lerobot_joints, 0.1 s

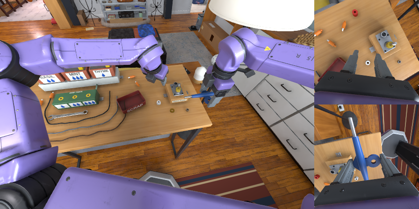R joints 129 41 66 107 87 101 97, 479 -119 140, 0 0 -100, -94 -34 -1, 70. L joints 122 36 72 108 69 82 31, 546 96 133, 42 -12 -90, -31 -95 -1, 45. Torso joints 735. Base. Head 10 54. Camera 142 43 514, 57 8 -82, 17 -99 2
{"right_j1.pos": 129.0, "right_j2.pos": 41.4, "right_j3.pos": 65.7, "right_j4.pos": 106.7, "right_j5.pos": 86.8, "right_j6.pos": 100.8, "right_j7.pos": 96.9, "right_grip.pos": 74, "left_j1.pos": 122.2, "left_j2.pos": 35.7, "left_j3.pos": 72.0, "left_j4.pos": 108.5, "left_j5.pos": 69.1, "left_j6.pos": 81.9, "left_j7.pos": 30.7, "left_grip.pos": 48, "t1.pos": 734.9, "forward.pos": 0.0, "left.pos": 0.0, "turn_left.pos": 0.0, "pan.pos": 9.6, "tilt.pos": 53.9}

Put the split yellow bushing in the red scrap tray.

{"right_j1.pos": 132.8, "right_j2.pos": 49.6, "right_j3.pos": 63.6, "right_j4.pos": 114.8, "right_j5.pos": 85.3, "right_j6.pos": 102.9, "right_j7.pos": 96.0, "right_grip.pos": 63, "left_j1.pos": 117.6, "left_j2.pos": 23.8, "left_j3.pos": 74.5, "left_j4.pos": 96.2, "left_j5.pos": 73.1, "left_j6.pos": 79.0, "left_j7.pos": 23.8, "left_grip.pos": 48, "t1.pos": 735.0, "forward.pos": 0.0, "left.pos": 0.0, "turn_left.pos": 0.0, "pan.pos": 9.5, "tilt.pos": 53.9}
